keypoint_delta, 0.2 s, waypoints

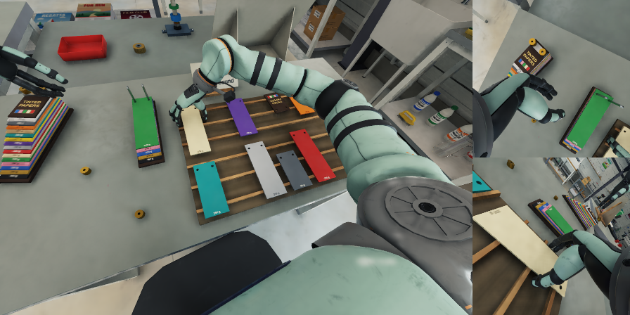R -101 404 362, 0 100 0, -95 0 -31, 67, tips 13 -1 104, 18 79 106, 3 79 105. L -367 278 325, 71 69 14, 70 -71 -3, 30, tips 13 -18 104, 20 -60 106, 5 -61 105. Base. Head -26 49. Camera 426, 8 86 50, 100 -9 0

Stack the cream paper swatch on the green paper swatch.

R500500500474500492526500509t501512500i500492500m500491500 L500500500503497500497504500t500501500i500500500m500500500 B500500500
